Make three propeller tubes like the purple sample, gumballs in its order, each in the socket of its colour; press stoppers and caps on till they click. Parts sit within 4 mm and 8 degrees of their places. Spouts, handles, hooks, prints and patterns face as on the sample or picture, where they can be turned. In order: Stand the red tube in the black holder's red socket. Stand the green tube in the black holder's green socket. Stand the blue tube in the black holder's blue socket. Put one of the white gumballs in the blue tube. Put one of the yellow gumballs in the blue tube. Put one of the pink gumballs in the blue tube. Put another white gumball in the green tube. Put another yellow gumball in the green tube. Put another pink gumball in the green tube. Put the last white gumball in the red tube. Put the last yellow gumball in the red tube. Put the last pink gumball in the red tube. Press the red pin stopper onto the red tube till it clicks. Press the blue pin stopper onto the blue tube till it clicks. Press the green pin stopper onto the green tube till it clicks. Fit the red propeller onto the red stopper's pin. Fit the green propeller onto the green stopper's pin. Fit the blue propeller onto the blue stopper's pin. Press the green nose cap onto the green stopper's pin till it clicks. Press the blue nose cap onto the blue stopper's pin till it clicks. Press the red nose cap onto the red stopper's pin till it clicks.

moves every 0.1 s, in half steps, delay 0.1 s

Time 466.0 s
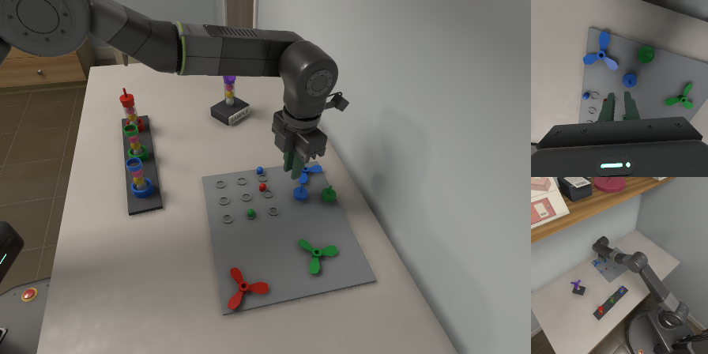C546 R521627373499600500555500417017e435540354

R520518486
R507506493
hold
hold
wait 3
R496498499
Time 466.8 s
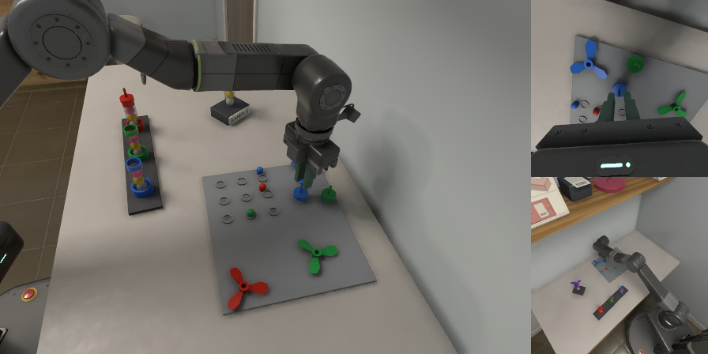C546 R524630371500600500555500417017e437544354

hold
hold
hold
R499512499
R499524499
R499528499
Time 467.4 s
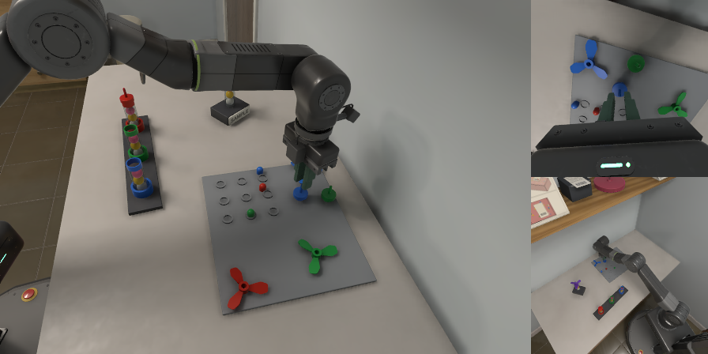C546 R524631371500600500555500417017e437544354

R499524499501500499500
R497516497
R497508497
hold
hold
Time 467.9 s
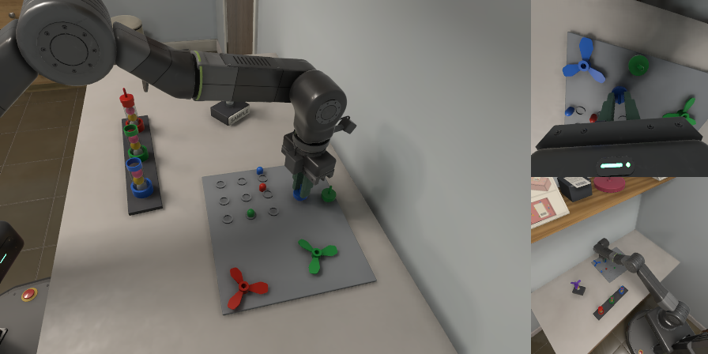C546 R524637371500600500555500417017e438546354

R499498499500500500483
hold
hold
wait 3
R497496500
R494484500
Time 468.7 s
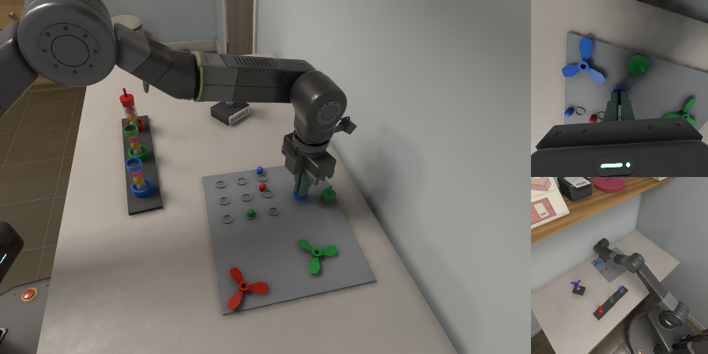C546 R524637371500600500555500417005e438547354

R487470498
R462456498
R432450499
R411448500
R400454499
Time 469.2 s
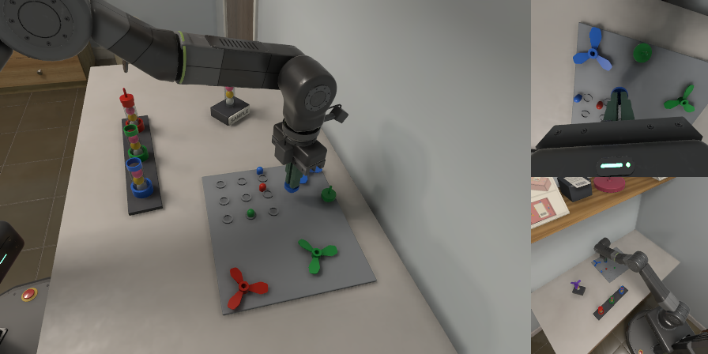C546 R516629371500600500555500417005e432535353

R397458499
R394462499
R394464499
R394466499
R392468501
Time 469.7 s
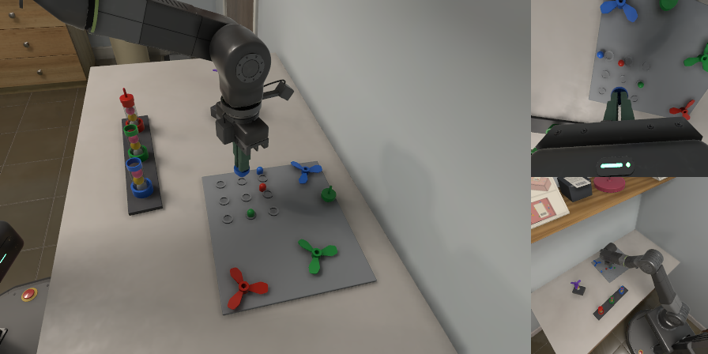C546 R486617371500600500555500417005e407509350

R392472501
R391474499
R391476499
R392480501
R394486499
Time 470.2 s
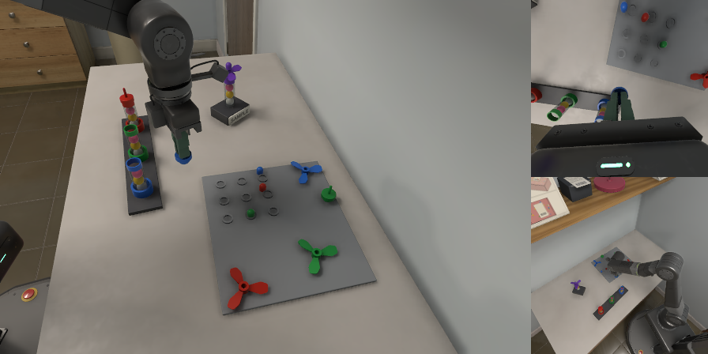C546 R460611372500600500555500417005e390497345

R408496500
R426504499
R452510499
R473510498
R490506498
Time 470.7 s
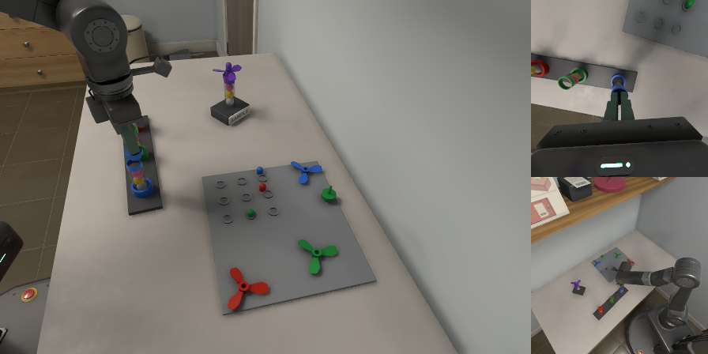C546 R438611372500600500555500417005e375491341

R496502499
R499500499
hold
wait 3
R501500499
hold
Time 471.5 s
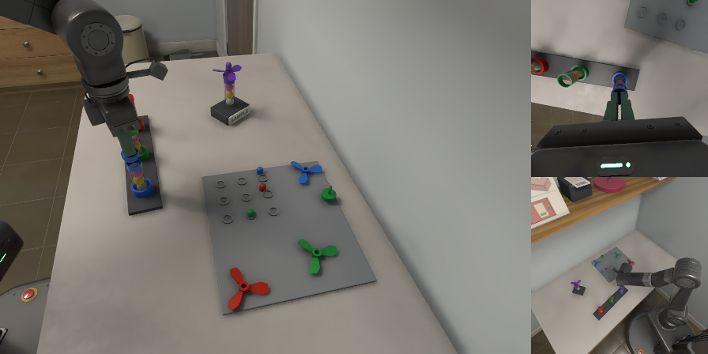C546 R437612372500600500555500417005e375491341

hold
hold
R499504499
R499510499
R499514499
R499514499
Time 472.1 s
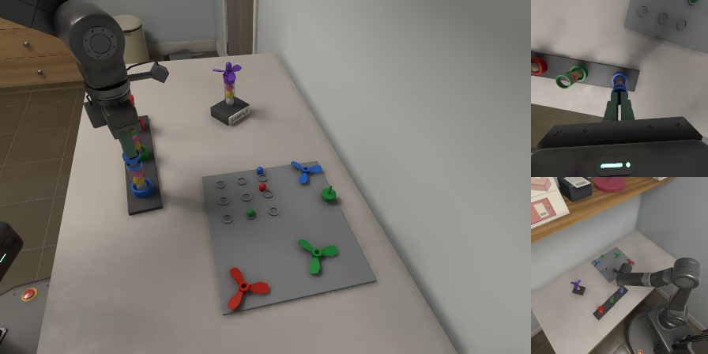C546 R437613372500600500555500417005e376492342

R499512499
R499512499
R500512500
R500512500
R499516499
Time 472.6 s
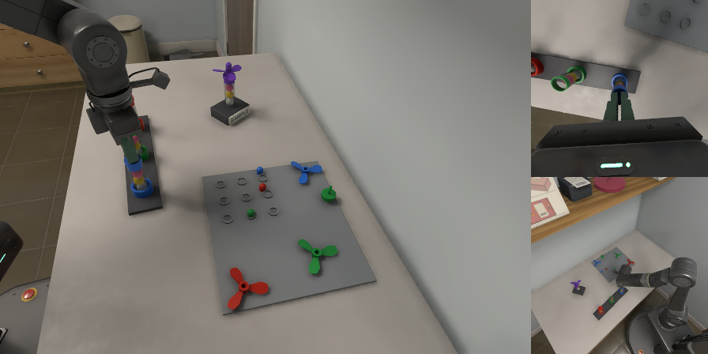C546 R437616372500600500555500417005e378493343

R499516499
R499516499
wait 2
R499506499
R499498499500500500512
hold
R499498499
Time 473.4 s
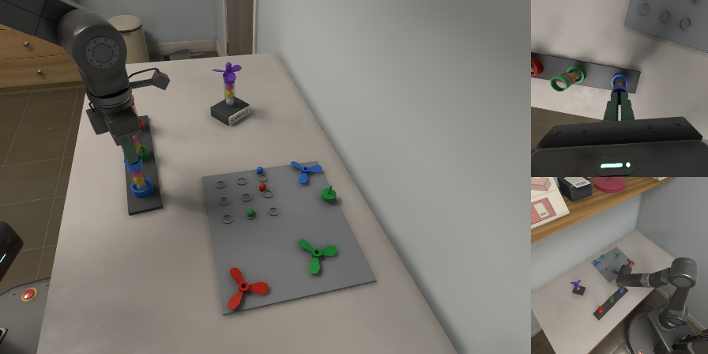C546 R437616372500600500555500417005e377493343

hold
hold
hold
R500496500
R500484500
R501468499
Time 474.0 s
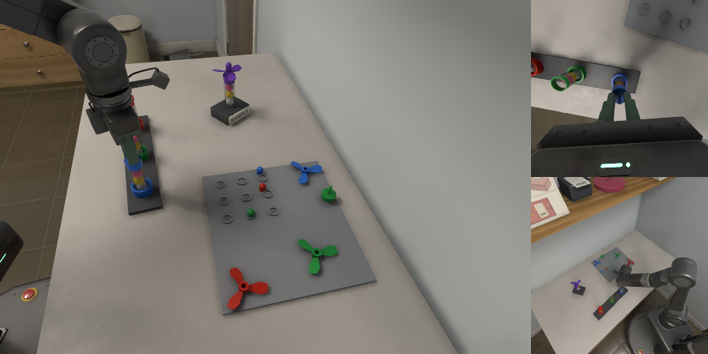C546 R437616372500600500555500417017e377492343

R506456497
R517454497
R551468498
R582486499
R602502499501500499500
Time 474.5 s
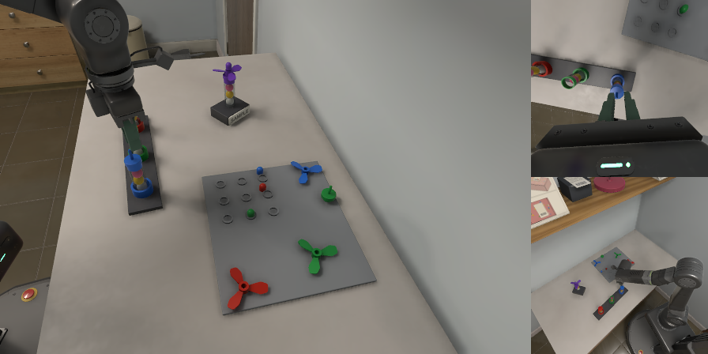C546 R445606372500600500555500417017e379493341

R609508498
R609512498501500496500
R609516498503500494500
R609516498504500493500
R609518498504500493500
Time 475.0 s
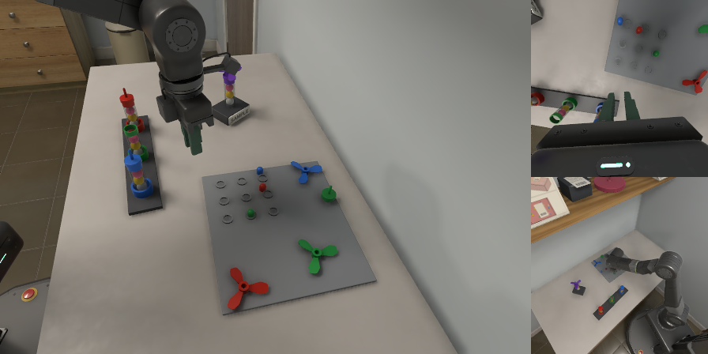C546 R471609372502600502556500417017e396501346

R609520498504500493500
R606522498504500493500
R606522498503500492500
R606524498503500492500
R606526498504500493500
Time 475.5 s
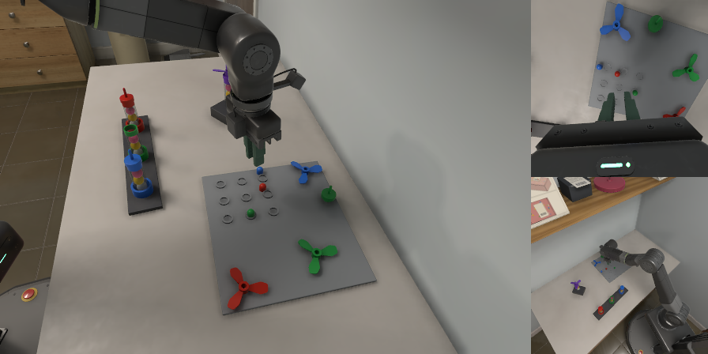C546 R504615372508600505556500417017e420519350

R606528498504500493500
R603530498504500493500
R599532499503500494500
R585534499503502494500
R566532500
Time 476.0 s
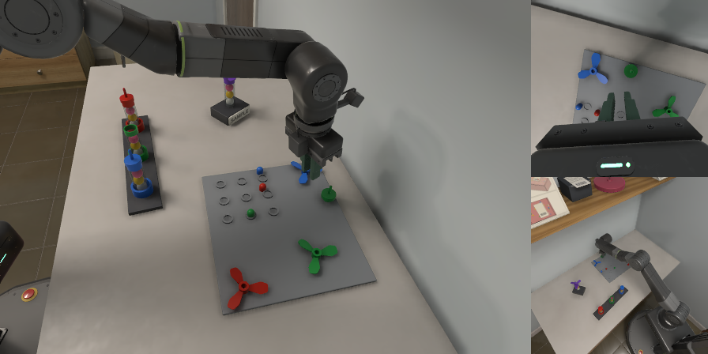C546 R532624371512599508555500417017e438544351

R544524499501500496500
R524518499
hold
R501500499501500499500
R499498499
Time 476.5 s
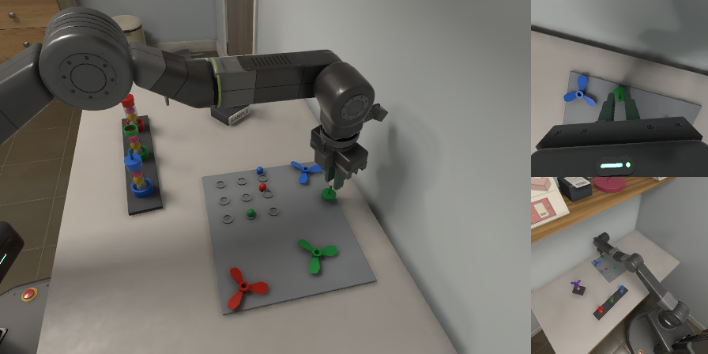C546 R541629372514599509555500417017e443553352

hold
R496500499
R497512500
R499524499
R499528499
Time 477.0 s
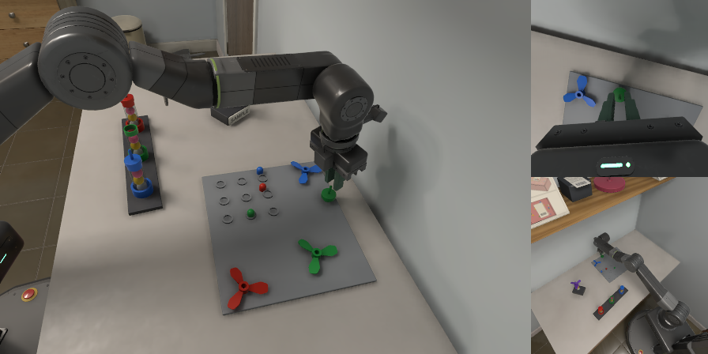C546 R541631372515598510555500417017e443554352

R499522499
R499514499
R499508499
hold
hold
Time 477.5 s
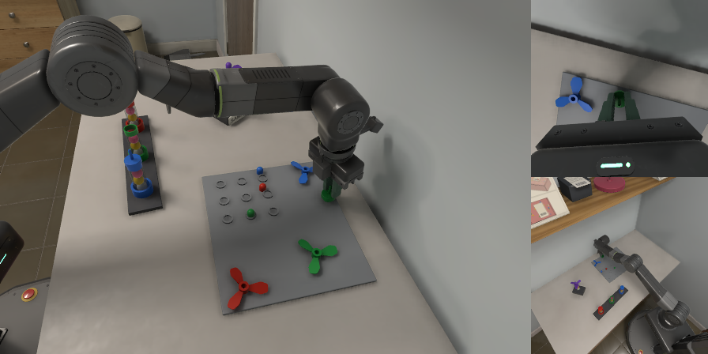C546 R541637372514598510555500417017e444556352

R497498497500500500483
hold
hold
hold
hold
hold
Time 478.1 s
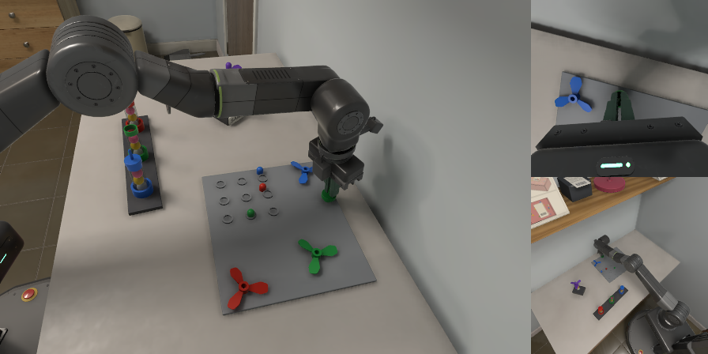C546 R541637371514599509555500417005e444556352

R497496500
R493486501
R486472503
R457458508
R429454516
R406454521
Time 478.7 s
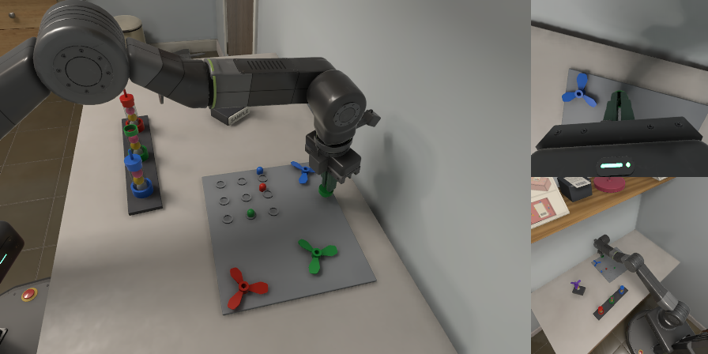C546 R535631373515598510555500417005e437543352

R398460523
R393464525
R393468525
R393470525
R393470525
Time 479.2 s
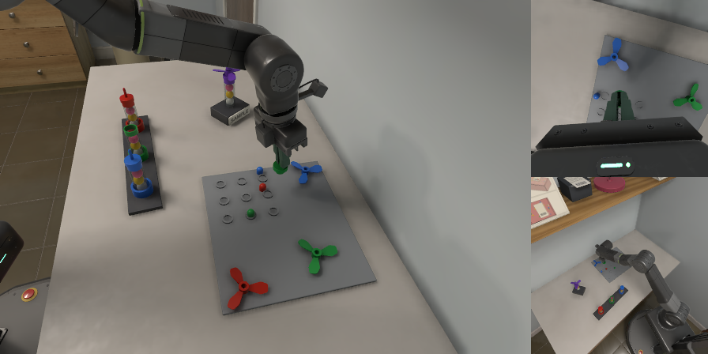C546 R508621380515598510555500417005e417518353

R392472526
R392474526
R393476525
R393476525
R392478526
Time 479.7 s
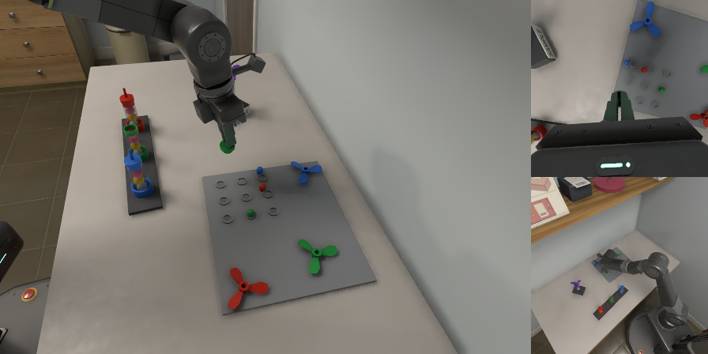C546 R479614387515598510555500417005e397503353

R392480526
R391482525
R391484525
R392488526
R396492525
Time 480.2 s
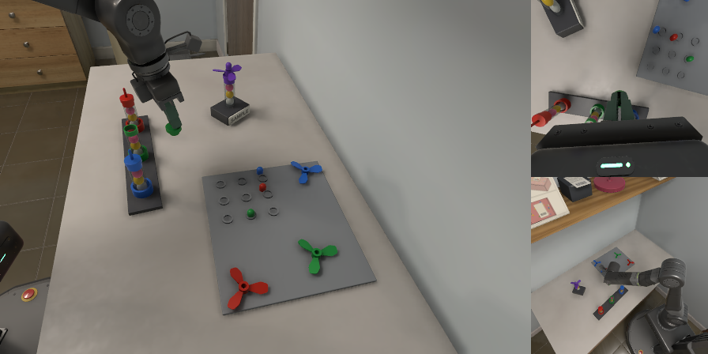C546 R449610395515598510555500417005e378494350

R409498521
R425504517
R449510510
R472512505
R490508501
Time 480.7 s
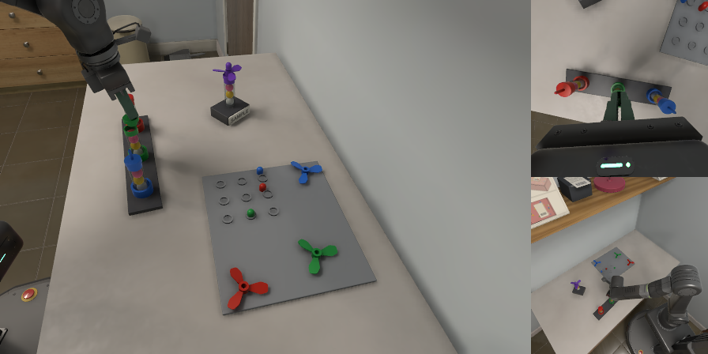C546 R430611399515598510555500417005e369492348

R496502499
hold
hold
R501504499
R501508499
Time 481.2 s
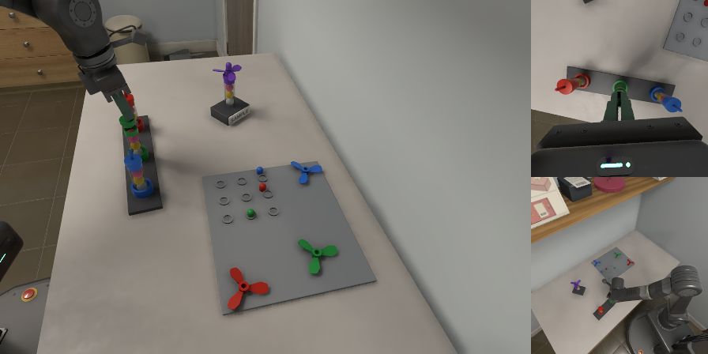C546 R429612400514598510555500417005e369492349

R500512497
R499514499
R499514499
R499512499
R500512497
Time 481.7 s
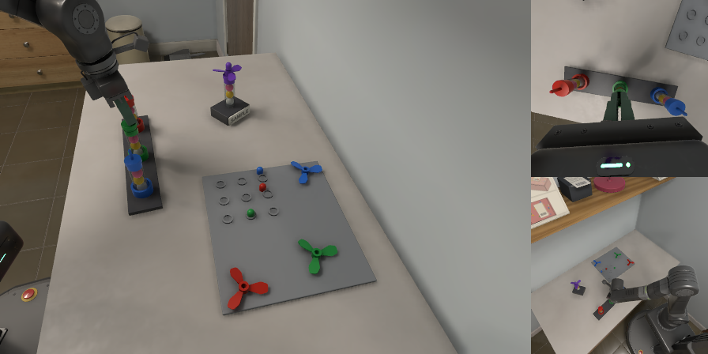C546 R429615400514598510555500417005e370493351

R500514497
R500516497
R499520499
hold
R500520497
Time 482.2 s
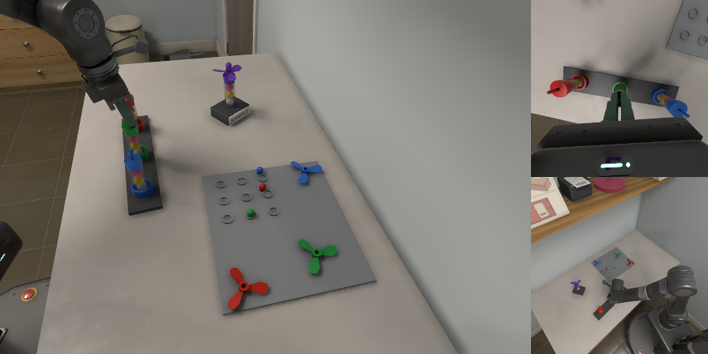C546 R429616400515598510555500417005e371493352

hold
hold
R500508497
R500498497500500500512
R501496499
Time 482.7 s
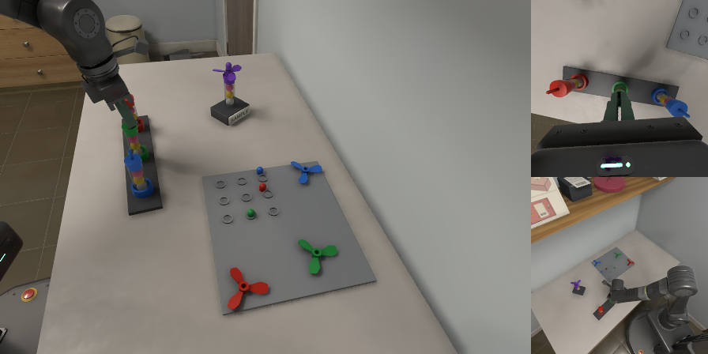C546 R429616400514598510555500417005e371493351

hold
R499498499
hold
hold
R499496499
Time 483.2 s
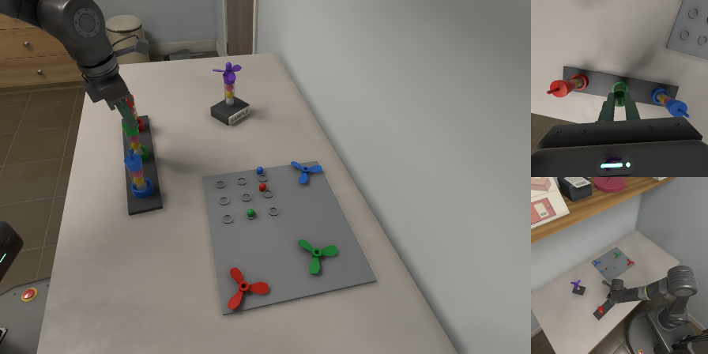C546 R429616400515598510555500417017e371493351

R499484499
R500472497
R504460493
R509454486500500500511
R525468465499502501500
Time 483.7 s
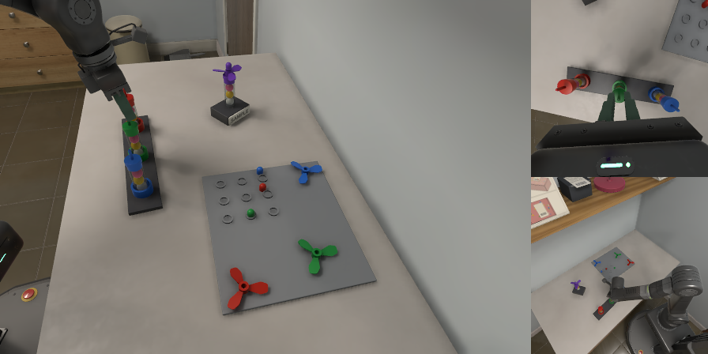C546 R429609399515598510555500417017e369492348

R545486443499504501500
R558502428499506501500
R561510419499508501500
R562516415499510501500
R564516416497514503500
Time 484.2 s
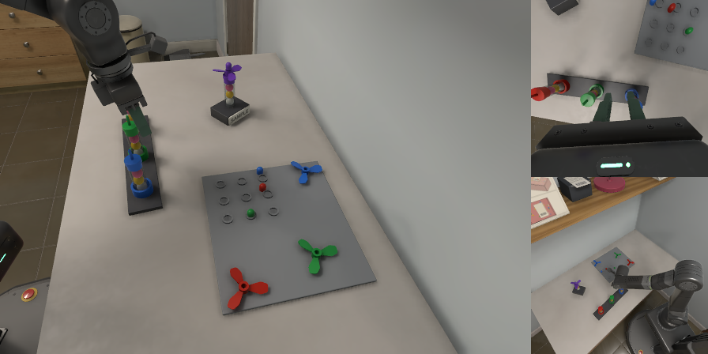C546 R443608382513599508551500414028e372491342

R562518418499516504500
R562522418499518504500
R562524418496520504500
R562524418496520504500
R562524418497522506500
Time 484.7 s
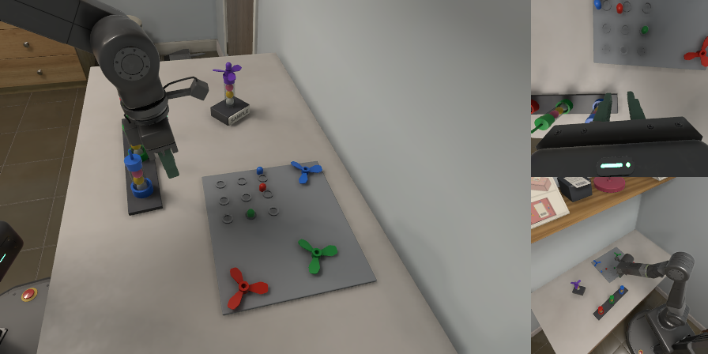C546 R462614358510599504535500406028e389495339

R561526419497522506500
R562528421497522506500
R560528421499520504500
R560530421499520504500
R560532421499518504500
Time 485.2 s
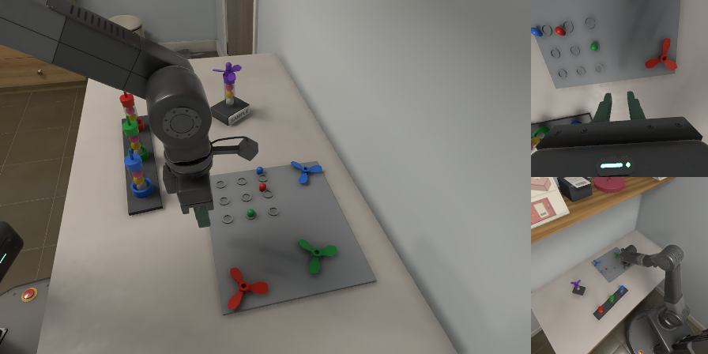C546 R479622336504600501515500401028e406504334

R559534423499516504500
R555534428499516504500
R545534440500512503500
R535532453499510501500
R522524468
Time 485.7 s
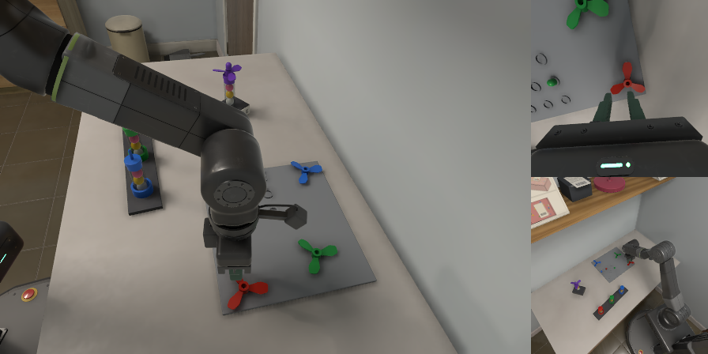C546 R493632318500600500502500400028e422515327

R512516483500504500500
R503506494
R499502499
hold
hold
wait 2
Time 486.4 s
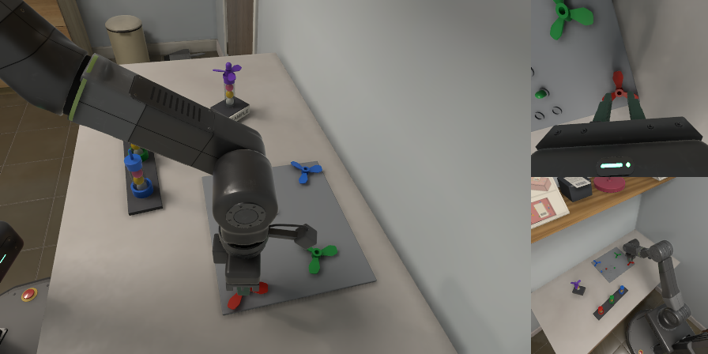C546 R495634316500600500501500400028e424517326

hold
R499498501
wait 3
R497508500
R497516500
R499520499
R499516499
R499510499
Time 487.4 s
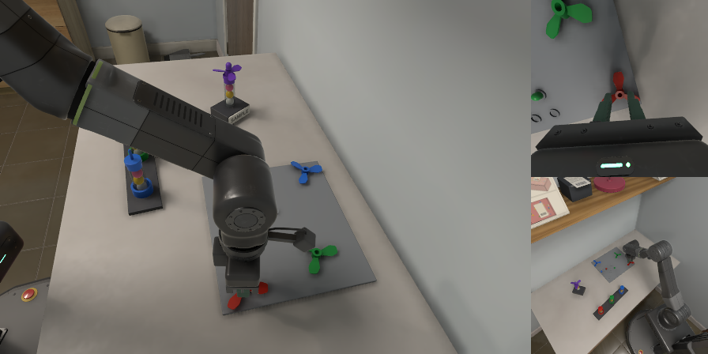C546 R495638316500600500501500400028e426519326

R497504500
hold
R499500501
R500500500500500500486
hold
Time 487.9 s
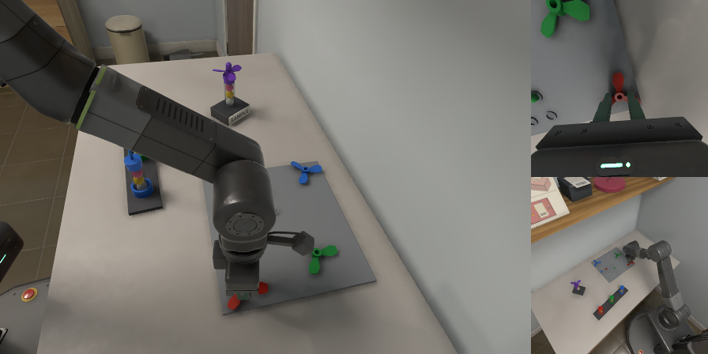C546 R495639316500600500501500400028e426519326

hold
hold
hold
hold
R497496500500500500495
R496484504
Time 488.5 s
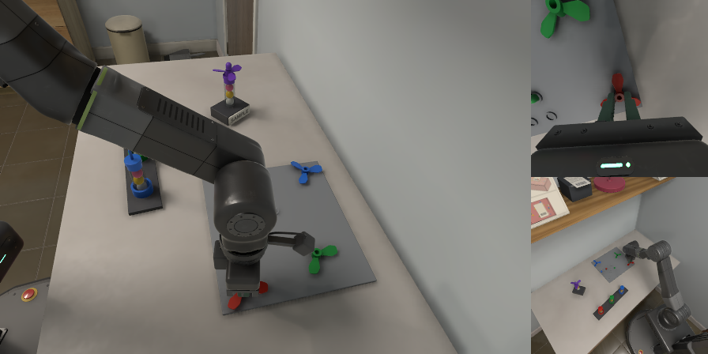C546 R495639316500600500501500400017e426519326

R493468510
R480448528
R467432546
R454428561500498500500
R449434571500496500500
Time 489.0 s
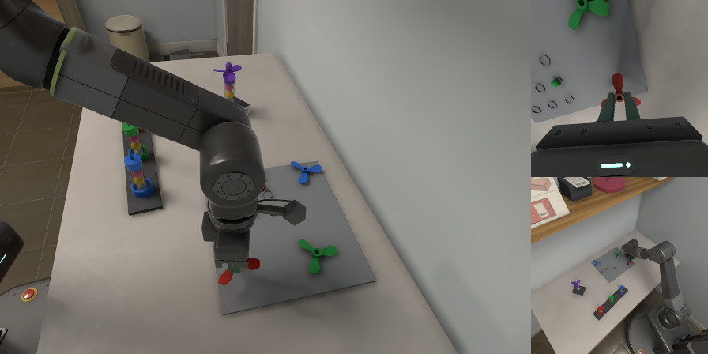C546 R488625326500600500501500400017e415510330

R445444578500494500500
R442452581501490501500
R439458584501486501500
R438462585500484500500
R439464587500480500500
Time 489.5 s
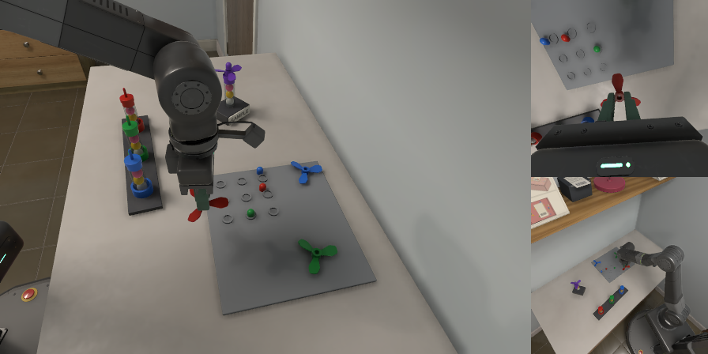C546 R473612348501600500511500401017e398500337

R439468587501478501500
R436472586501476501500
R436476586501474501500
R436478589500472500500
R436480589500470500500
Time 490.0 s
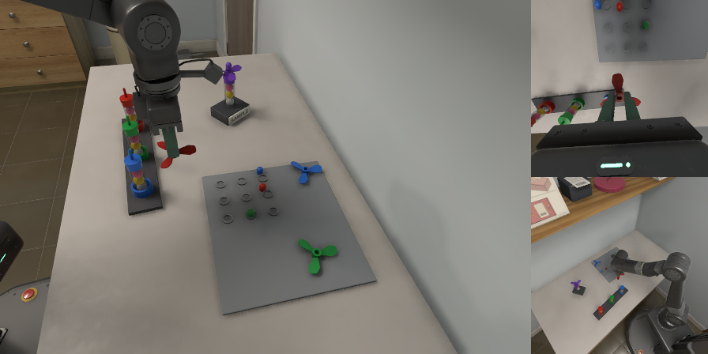C546 R456605372500600500534499406017e385495343

R436484589501470501500
R437486588501472501500
R436488589501472501500
R436490589501472501500
R436494589503476500500
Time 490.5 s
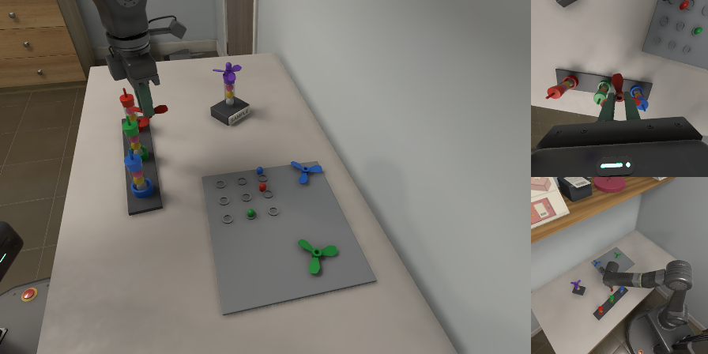C546 R439602397500600499558500419017e376494350

R436498589501478499500
R436500586500478500500
R439504584501482501500
R448510573501486501500
R458514560501488501500
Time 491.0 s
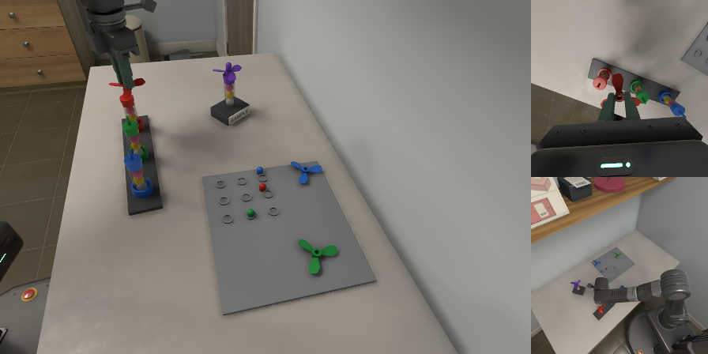C546 R422603420500600500572500431017e371496360

R471514539501492501500
R484512521500496500500
R494506506501498499500
R497502500
hold
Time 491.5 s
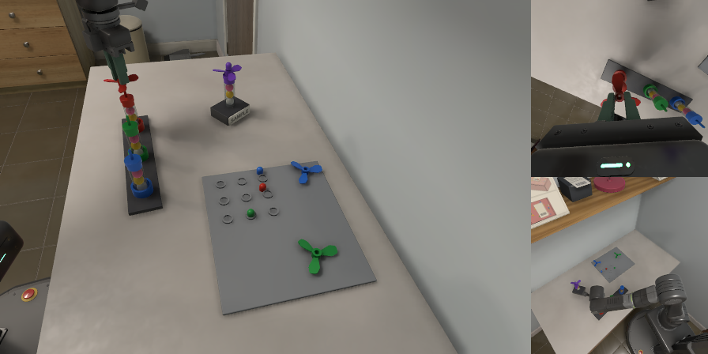C546 R418606426500600500575500434017e370498364

hold
hold
hold
R501498496
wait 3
R500504497500502500500
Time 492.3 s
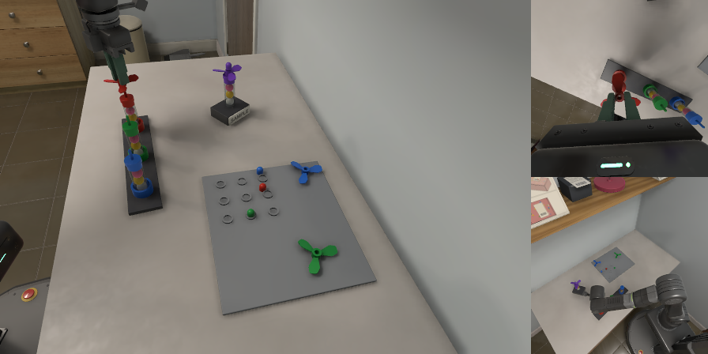C546 R418606426500600500575500434017e370498364

R500508497500504500500
R499512499
R499516499
R499524499
R500528497
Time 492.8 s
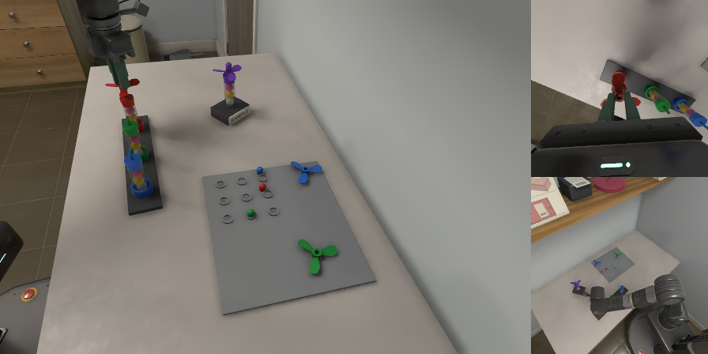C546 R418610426500600500574500433017e371499366

R500522497
R500512497
R499504499
hold
hold
hold
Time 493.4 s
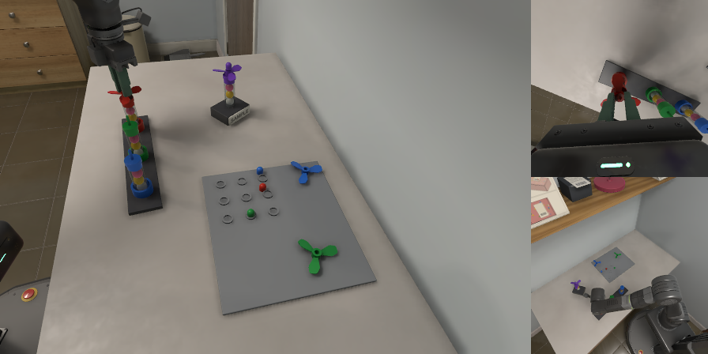C546 R418613426500600500574500433017e372500367

R500500497500500500511
hold
hold
R500498500
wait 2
R500492497
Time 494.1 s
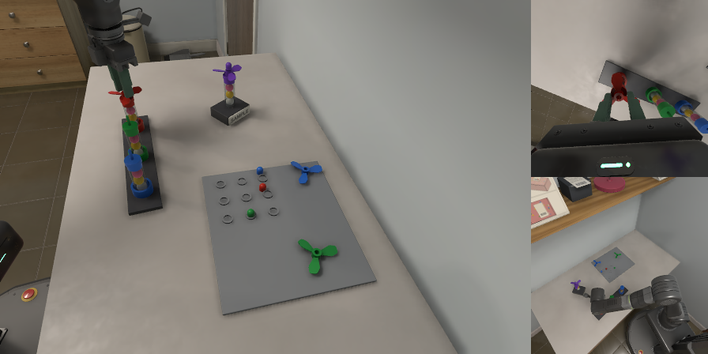C546 R418614426500600500574500433028e372500367

R501480496
R516470485
R537468467
R559476449
R573488435500502500500
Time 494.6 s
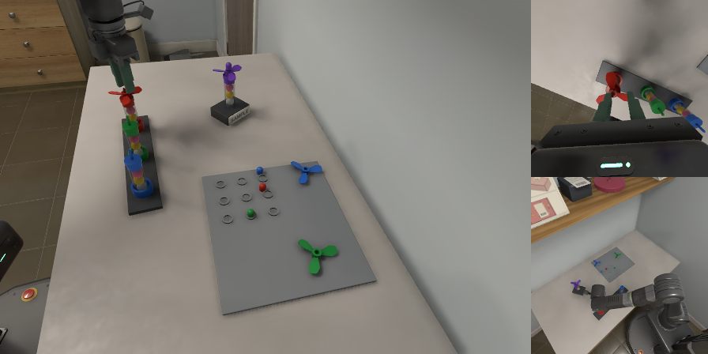C546 R424608421500600500574500433028e374498362

R581496431
R582502429500504500500
R582506429500508500500
R582508429499510499500
R582510429499510499500
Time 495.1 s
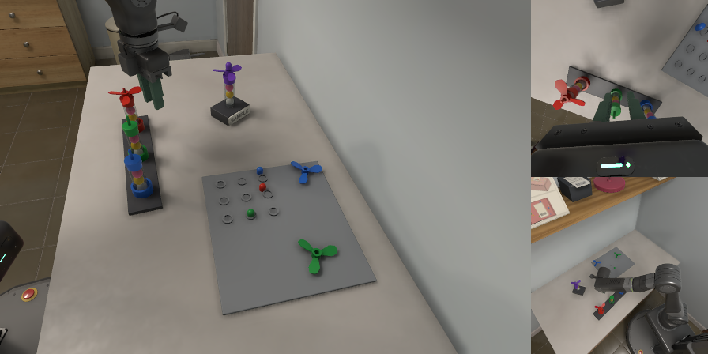C546 R446608403500600500571501429028e384499357

R582512429500512500500
R581514431500514500500
R581516431499514499500
R581518431499516499500
R579518429500518497500
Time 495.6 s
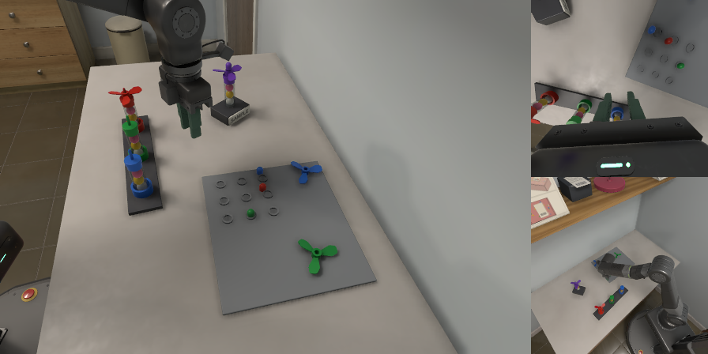C546 R469612384499600500562500421028e399505353

R579518429501518499500
R579518429500516500500
R581520431499516499500
R579522432499518499500
R576522432500518500500
